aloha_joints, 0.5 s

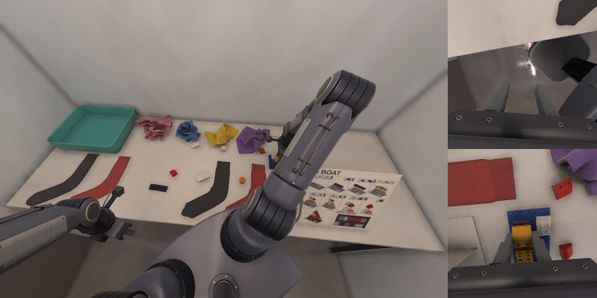R joints 60 32 0 105 -22 28 -92, 259 -538 76, 0 0 -100, 78 -62 0, 31. L joints -29 14 -25 137 -25 35 -27, 293 198 201, 0 0 -100, -80 -60 0, 44. Torso joints 588. Base. Head -33 55. Camera 33 -40 811, 49 -31 -82, -54 -84 0
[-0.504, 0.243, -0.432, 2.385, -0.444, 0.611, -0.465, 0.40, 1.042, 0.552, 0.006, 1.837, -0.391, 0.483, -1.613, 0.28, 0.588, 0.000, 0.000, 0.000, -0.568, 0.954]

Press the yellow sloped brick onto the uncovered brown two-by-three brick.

[-0.504, 0.243, -0.432, 2.385, -0.444, 0.611, -0.465, 0.40, 1.026, 0.574, -0.011, 1.833, -0.406, 0.464, -1.592, 0.01, 0.588, 0.000, 0.000, 0.000, -0.567, 0.954]
